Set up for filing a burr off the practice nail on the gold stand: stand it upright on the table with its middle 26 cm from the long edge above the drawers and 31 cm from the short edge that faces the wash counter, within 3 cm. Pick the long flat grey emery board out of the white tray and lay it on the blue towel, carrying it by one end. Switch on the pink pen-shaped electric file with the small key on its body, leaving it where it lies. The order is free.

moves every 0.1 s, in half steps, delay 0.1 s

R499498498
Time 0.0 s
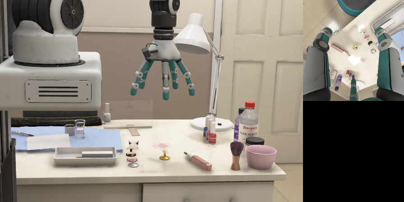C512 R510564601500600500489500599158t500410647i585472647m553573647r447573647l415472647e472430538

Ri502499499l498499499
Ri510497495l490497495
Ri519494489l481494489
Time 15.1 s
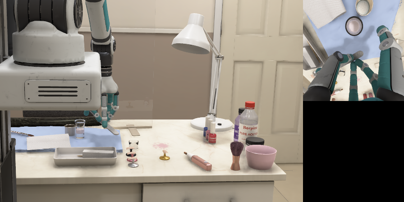C512 R462602655500600500591500542008t500487645i590471645m507510645r494509645l402468641e455471579

R520542543502528499500
R513532528502520499500
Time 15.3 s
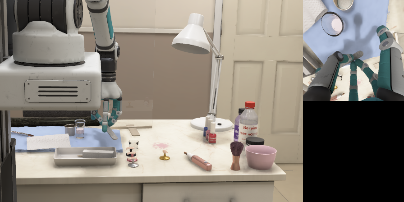C512 R465607661500600499596500530008t500487645i590471645m507510645r494509645l402468641e457480582

R507524515503510500500
R502520506503504500500
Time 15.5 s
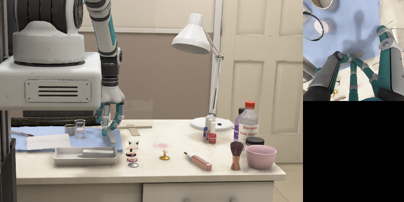C512 R466611665500600499598500522008t500487645i590471645m507510645r494509645l402468641e457487584

R500518500
R499512498
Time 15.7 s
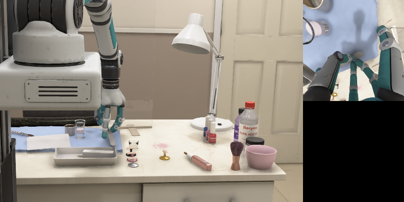C512 R467614666500600500598500520008t500487645i590471645m507510645r494509645l402468641e458489584

hold
hold
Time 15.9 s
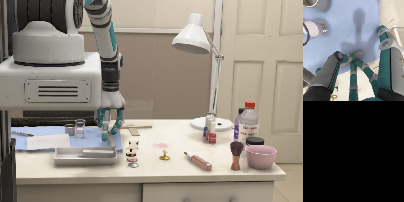C512 R467616666500600500598500520008t500487645i590471645m507510645r494509645l402468641e458491584

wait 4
R499496498
hold
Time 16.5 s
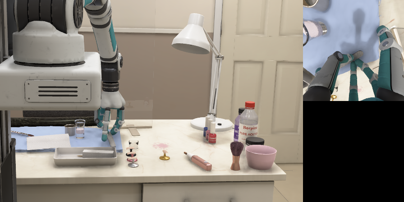C512 R467616666500600500598500520008t500487645i590471645m507510645r494509645l402468641e458491584

hold
hold
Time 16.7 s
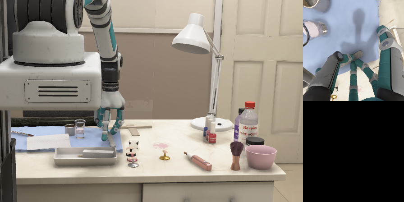C512 R467615666500600500598500520008t500487645i590471645m507510645r494509645l402468641e458491584

Rt500504498i501500500m498498498r502497498l497499498
Rt500499499i510497495m501502499r499501499l496499497
Rt500493501i516495490m504506501r495506501l491497493
Rt500491501i520493486m505508502r494508501l486496489
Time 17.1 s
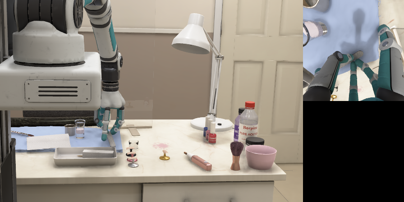C512 R467615666500600500598500520009t500487645i595469643m508510644r493509645l400468640e458491584

Rt500492502i515495488l486496489
Rl490497491
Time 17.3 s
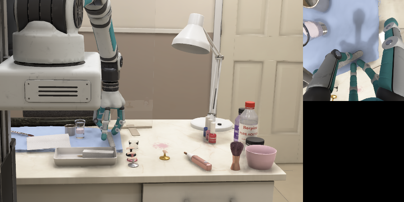C512 R467615666500600500598500520021t500481646i607465634m511515646r489514646l394466636e458491584

Ri503499497l496499496
Ri504499496l498499498
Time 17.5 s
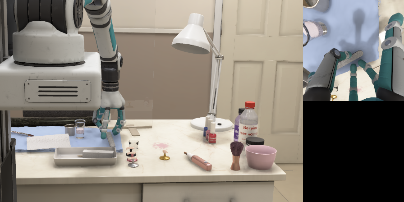C512 R467615666500600500598500520026t500478647i609464632m512517647r488517646l388464630e458491584

Ri504499496
hold
Ri504499496
hold
Ri504499496
R500492497t500499500m501501500r499502501
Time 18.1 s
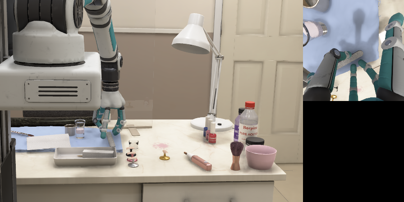C512 R467615666500600500598500520027t500478647i611464631m512518647r488517646l387463629e458491584

R501480494
R511472484r499501500
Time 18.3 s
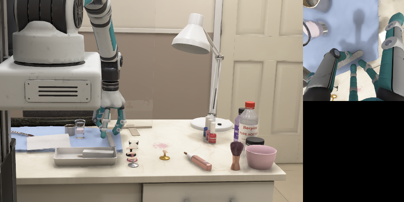C512 R467615666500600500598500520028t500478647i611464631m513518647r487518647l387463629e458490584

R527472467
R546480448498498501500
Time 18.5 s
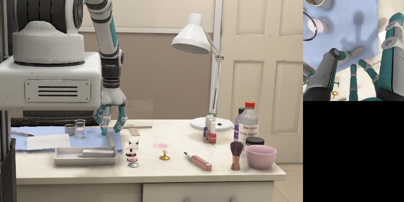C512 R468612664500600500598500520029t500477647i611464631m513518647r487518647l387463629e458487584

R558488434500496500500
R564492426500494500500
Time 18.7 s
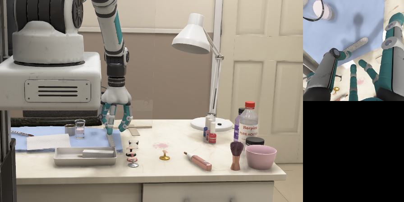C512 R474610658500600500598500521029t500477647i611464631m513519647r487518646l387463629e461481582

R566492422
R567492424499496498500
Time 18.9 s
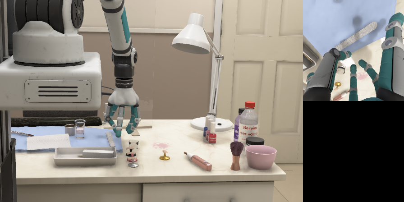C512 R481609649500600501597500523029t500477647i611464631m513519647r487518646l387463629e465475579

R566492425499494498500
R565492423500494500500
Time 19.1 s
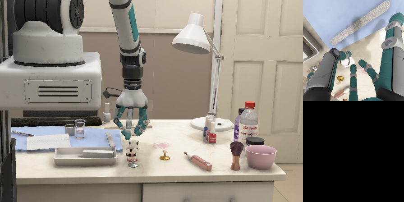C512 R489609641500600500597500525029t500477647i611464631m513519647r487518646l387463629e469470576

R565492423500496500500
R565492423499496498500
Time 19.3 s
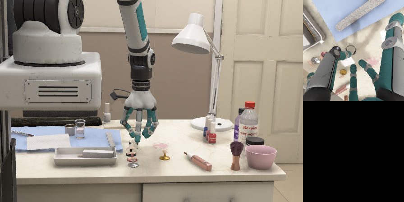C512 R496608633500600501596500527029t500477647i611464631m513519647r487518646l387463629e473466573

R565494423497496500500
R563494427500496500500
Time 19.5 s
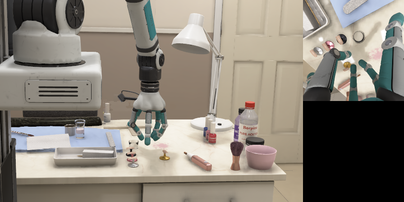C512 R503607624500600500596500528029t500477647i611464631m513519647r487518646l387463629e478463569

R556494435500496500500
R542492450
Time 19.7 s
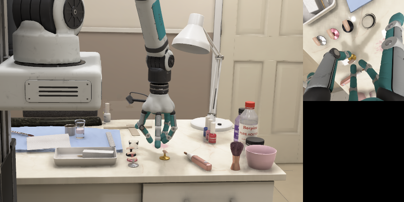C512 R510607617500600501595500530029t500477647i611464631m513519647r487518646l387463629e482460566

R529494465499498498500
R517496479499498498500
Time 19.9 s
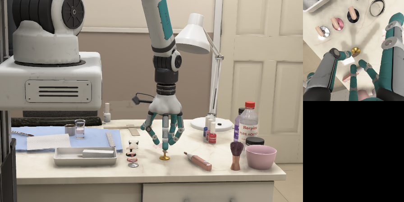C512 R514606612500600500595500530029t500477647i611464631m513519647r487518646l387463629e486459563

hold
hold
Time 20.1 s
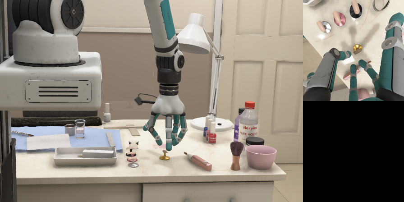C512 R516606610500600500595500531029t500477647i611464631m513519647r487518646l387463629e487458562

hold
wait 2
R495506504
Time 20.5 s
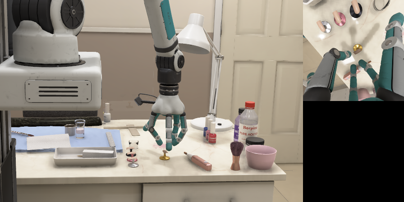C512 R516606610500600500595500531029t500477647i611464631m513519647r487518646l387463629e487458562

R493516510
R492522516
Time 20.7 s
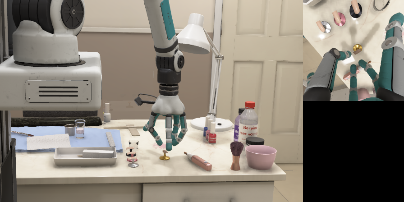C512 R515607611500600500595500531029t500477647i611464631m513519647r487518646l387463629e487459563

R494524515
R494524509
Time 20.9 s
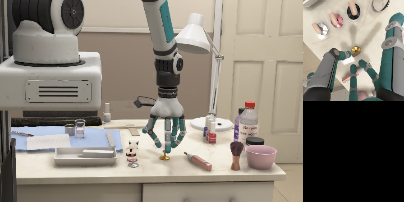C512 R515610613500600500595500531029t500477647i611464631m513519647r487518646l387463629e487461564

R495522504
R497518500
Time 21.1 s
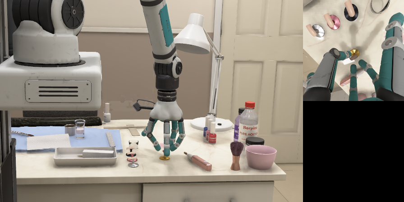C512 R514613614500600499595500531029t500477647i611464631m513519647r487518646l387463629e487464566

R499514498
hold
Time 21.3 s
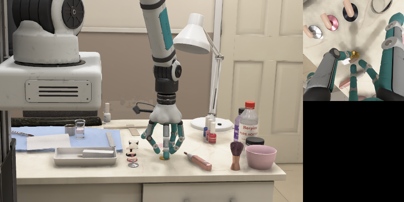C512 R514615614500600500595500531029t500477647i611464631m513519647r487518646l387463629e487466567

R499500498
hold
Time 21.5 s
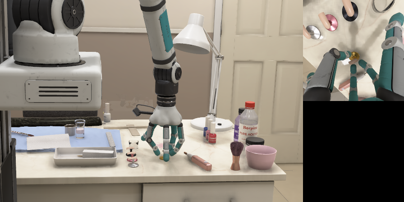C512 R514616614500600500595500531029t500477647i611464631m513519647r487518646l387463629e487467567

hold
Rt500502500i502499498m499498500r501499500
Rt500506500m497496500r503496500
Rm497496500
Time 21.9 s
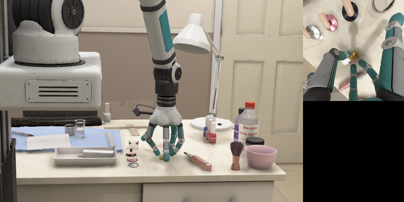C512 R514616614500600500595500531029t500477647i611465631m513518647r487518646l387463629e487467567

Rt500506500m497495500r503496500
Rt500506500m497495500r503496500
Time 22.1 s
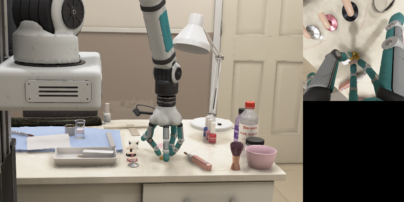C512 R514616614500600500595500531022t500482647i611464631m511516647r488516647l387463629e487467567

Rt500506500m497495500r503496500
Rt500506500m496495500r503496500
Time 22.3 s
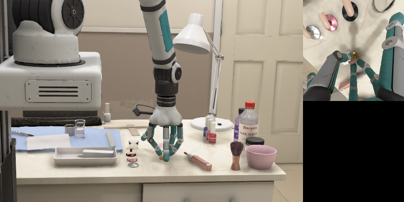C512 R514616614500600500595500531017t500485647i611464631m510513647r490514647l387463629e487467567

Rt500501499m496495499r503495499
Rt500504497i501499499m498497497r502497498l502500501
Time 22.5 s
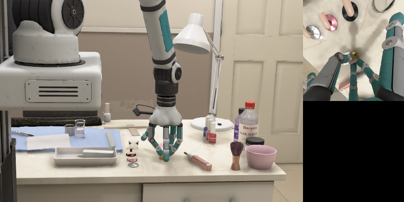C512 R514616614500600500595500531013t500487648i611464631m509512648r491513647l387463629e487467567

Rt500505496i498500501m498497497r502497497l505502504
Rt500504498i496501503l506502505
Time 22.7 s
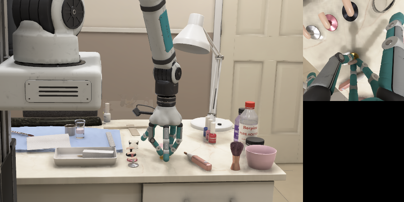C512 R514616614500600500595500531008t500488647i611464631m507509647r492510647l387463629e487467567

Rt500504499i495502504m498498499r502498499l506502505
Ri494502505l505502504
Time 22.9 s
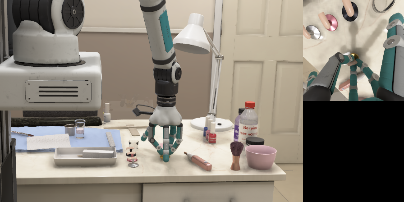C512 R514616614500600500595500531006t500490645i609464633m507509646r492510646l391465632e487467567

Ri494502505l506502504
Ri494502505m498497498r502497498l505502504
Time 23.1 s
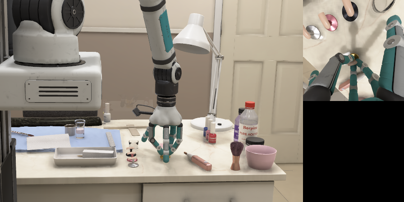C512 R514616614500600500595500531006t500491646i606465635m506509646r492510646l394466635e487467567

R498496497l504501503
R499486498i498501501l503501503
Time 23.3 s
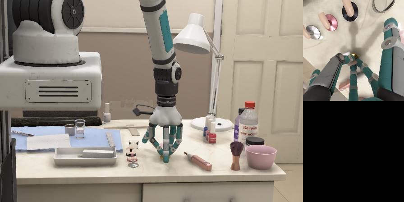C512 R514616614500600500595500531006t500491646i603467638m506509646r493510646l397467637e487467567

R500476503i501500499l504501503
R501474512
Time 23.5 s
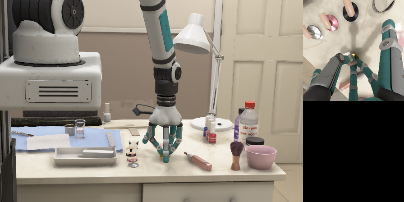C512 R514615614500600500595500531006t500491646i601467639m506508646r493510646l399467638e487466567

R504482525i499500501
R510492553
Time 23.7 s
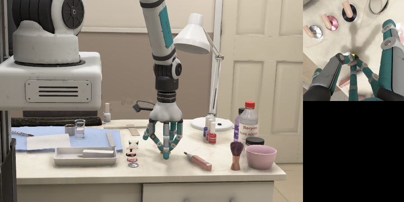C512 R514612616500600500595500531006t500491646i601467638m506508646r493510646l401468640e487464566

R514502575
R515504586i501500499m497498499
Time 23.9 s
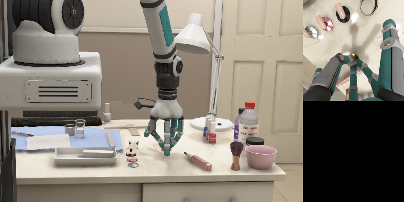C512 R516612621500600500595500531006t500491646i601467639m506508646r493510646l402468640e486467568

R515504586
R513504570
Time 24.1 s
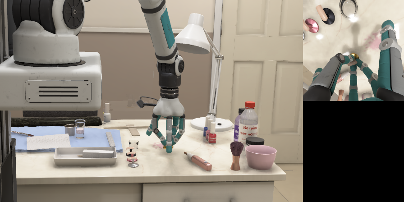C512 R517612631500600499595500531006t500491646i600467640m506509646r493510646l402468640e486473571

R509506548i499500500
R505508526
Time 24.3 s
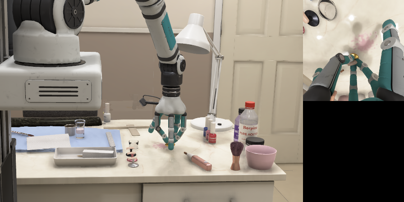C512 R519613639500600499595500531006t500491646i601467639m506509646r492510646l402468641e486479573

R500512510i497501502r503498499
R498514501
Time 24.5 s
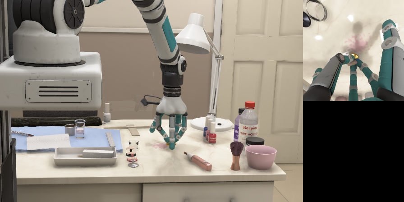C512 R520614642500600499595500531006t500491646i600467639m506509646r492510646l402468641e486483574

R500512500
R499506498
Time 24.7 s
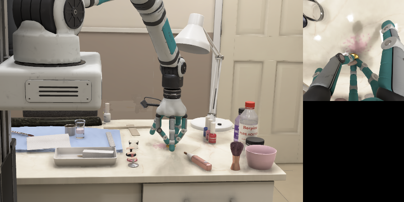C512 R520616643500600499595500531006t500491646i599468640m506509646r493510646l402468641e486485575

hold
hold
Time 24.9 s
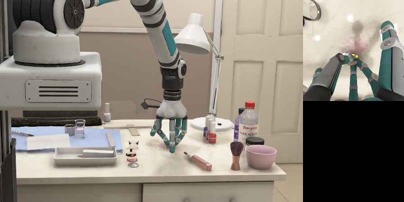C512 R520617643500600500595500531006t500491646i598468640m506509646r493510646l402468641e486486575

hold
hold
Rt500502499m498498498r502498498
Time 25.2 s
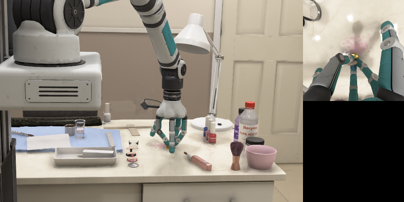C512 R520617643500600500595500531006t500490646i598468641m506509646r493511647l402468641e486486575

Rt500501500m499499500r501499500
R499498498t500499500m500501500r500501500
hold
Rt500499500m501501500r499501500
Rt500499500m501501500r499501500
Rt500497500m502503500r498503500
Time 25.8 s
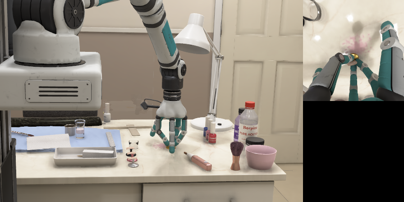C512 R520617643500600500595500531008t500489646i598468641m506510646r492511647l402468641e486486575

Rt500492500i505498497m504506500r496505500l495498497
Rt500491500i509497493m505507500r496506500l491497493
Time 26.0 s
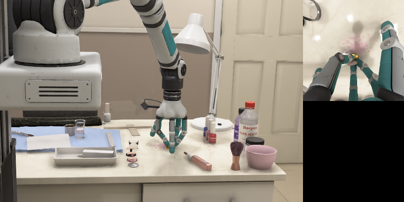C512 R520617643500600500595500531010t500489646i598468641m507510646r491512647l402468641e486486575

Ri510497492r497504500l490497492
Rt500496500i508498494l492498494
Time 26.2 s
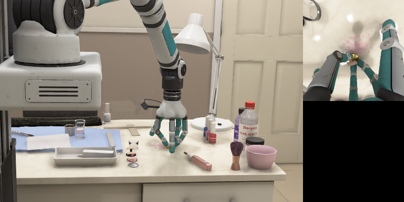C512 R520617643500600500595500531019t500483646i602467638m509514646r489515646l398467638e486486575

Ri507498494l493498494
hold
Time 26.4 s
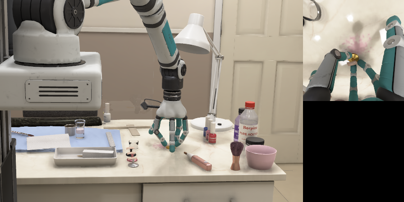C512 R520617643500600500595500531025t500480646i608465633m511517646r488517646l392465634e486486575

Ri503499497l497499497
hold
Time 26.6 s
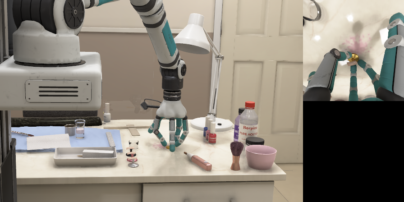C512 R520617643500600500595500531026t500479646i611464631m512517646r488517646l389464631e486486575

hold
R499484496t500496500m503503500r498503500
